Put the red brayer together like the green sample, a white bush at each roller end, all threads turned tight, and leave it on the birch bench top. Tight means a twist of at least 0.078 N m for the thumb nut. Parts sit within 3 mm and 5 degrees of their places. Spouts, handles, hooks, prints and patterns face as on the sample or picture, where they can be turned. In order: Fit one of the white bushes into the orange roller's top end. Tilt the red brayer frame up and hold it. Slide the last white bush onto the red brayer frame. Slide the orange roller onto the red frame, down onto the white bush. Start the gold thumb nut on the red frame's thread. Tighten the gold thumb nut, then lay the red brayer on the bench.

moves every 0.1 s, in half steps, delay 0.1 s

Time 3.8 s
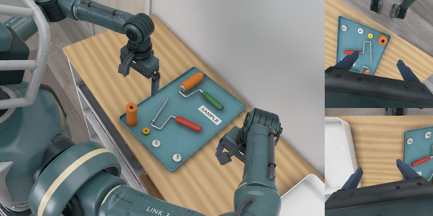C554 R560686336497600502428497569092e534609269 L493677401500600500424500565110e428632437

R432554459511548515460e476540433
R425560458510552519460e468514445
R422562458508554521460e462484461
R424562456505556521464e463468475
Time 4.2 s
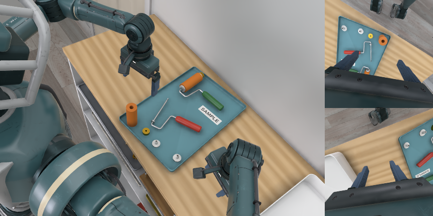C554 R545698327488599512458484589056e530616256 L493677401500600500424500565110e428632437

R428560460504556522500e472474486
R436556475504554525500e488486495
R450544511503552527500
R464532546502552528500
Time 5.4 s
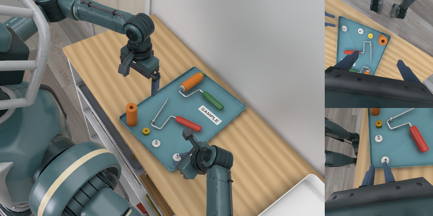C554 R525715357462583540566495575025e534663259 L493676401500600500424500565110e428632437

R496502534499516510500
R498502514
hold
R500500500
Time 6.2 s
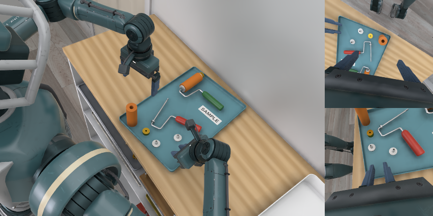C554 R525716363463582543572496569025e534673266 L493677401500600500424500565110e428632437

R513494512529482440500
R512488516537474428500
R508482521540468431500
R507480522540466437500
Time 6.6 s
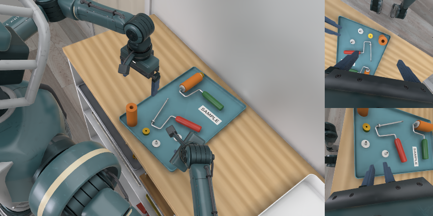C554 R527714366492581558550453572025e533667260 L493677401500600500424500565110e428632437

R505478521540464440500
R503478521541460442500
R500478521539456447500
R497480521538454448500
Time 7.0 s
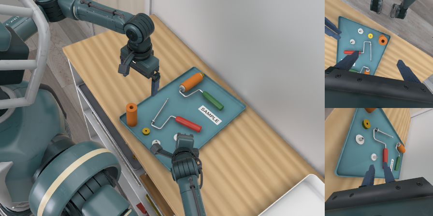C554 R528710371504560580502420560025e532659254 L493677401500600500424500565110e428632437

R494482522538452448500
R494486519534454453500
R497490516526464464500
R498494511518474473500
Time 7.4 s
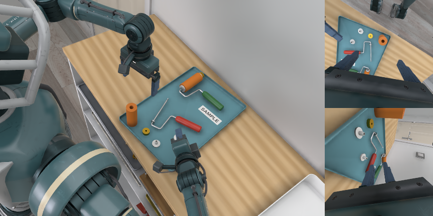C554 R527707375492538592456416531025e533656255 L493677401500600500424500565110e428632437

R496498507514476478500
R493500507514476478500
R494498510518468468500e507516517
R491498513521452452500e510522522
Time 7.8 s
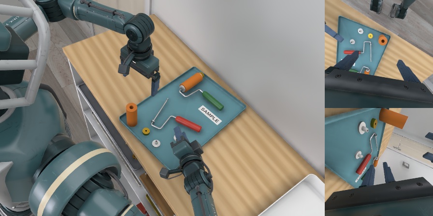C554 R526706377481529594437423511025e536655258 L493677401500600500424500565110e428632437

R490500515521440441500
R488504513519436437500
R488508511514434433500
R489512509509434430500
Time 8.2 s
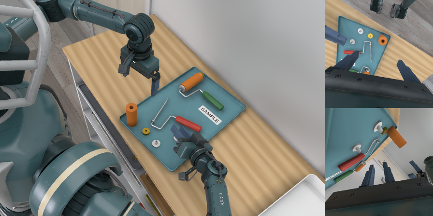C554 R524706380453529584416457468025e538659264 L493677401500600500424500565110e428632437

R493516507502434429500
R498522506496434429500
R500526503489436428500
R504526501484438427500
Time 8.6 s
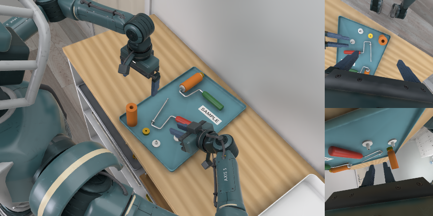C554 R522710381440557556431499428025e543661276 L493677401500600500424500565110e428632437

R507526501480440429500
R511524502476444428500
R514522502473450428500
R517518502470456428500
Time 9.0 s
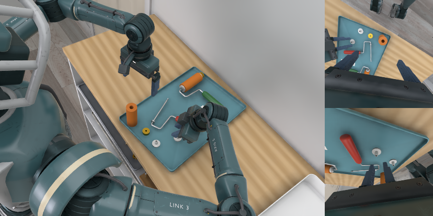C554 R524715381463590522473512405025e547658292 L493677401500600500424500565110e428632437

R514512502471468439500e503476581
R511506502479480457500
R506504500487490475500
R501502499
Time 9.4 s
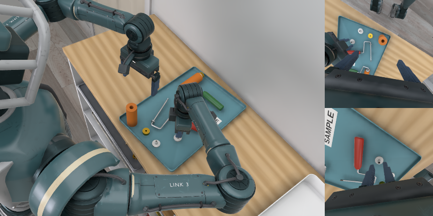C554 R527717382498600501497501400025e548654308 L493677401500600500424500565110e428632437

hold
hold
R500502500
R500506500
R500512500
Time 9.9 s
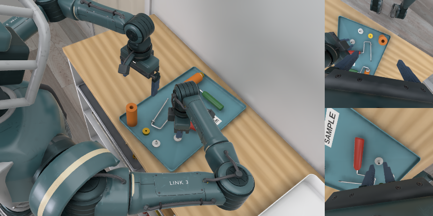C554 R527717382500600499497499400025e548654310 L493677401500600500424500565110e428632437

R500520500
R500528500
R499530499
R499526499
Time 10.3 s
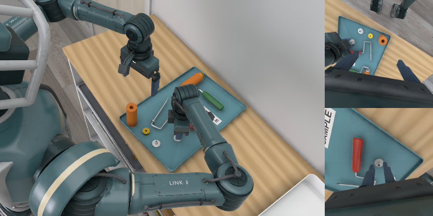C554 R527721382500600500497499400025e548655310 L493677401500600500424500565110e428632437

R500516500
hold
hold
R500500500500500500483
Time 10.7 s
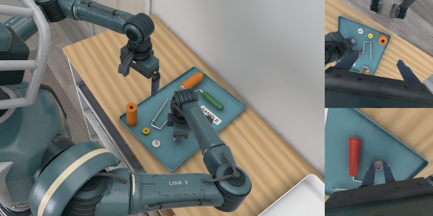C554 R527725382500600499497499400025e547657310 L493677401500600500424500565110e428632437

hold
hold
hold
hold
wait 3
